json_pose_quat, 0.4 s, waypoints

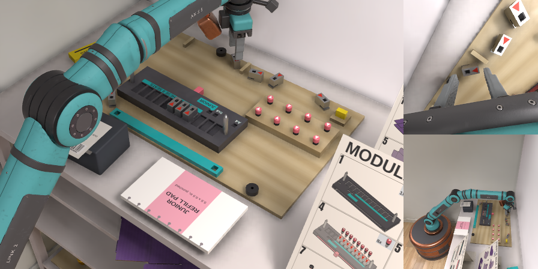R 1019 -112 887, -1 0 -100, -71 -71 0, 49. Camera -61 -721 1820, 59 39 -71, 55 -84 -1
{"arm": {"position": [1.019, -0.112, 0.887], "rotation": [0.000, -0.924, 0.383, 0.003], "gripper": 0.049}}

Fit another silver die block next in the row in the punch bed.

{"arm": {"position": [1.019, -0.111, 0.855], "rotation": [-0.001, -0.926, 0.379, 0.000]}}
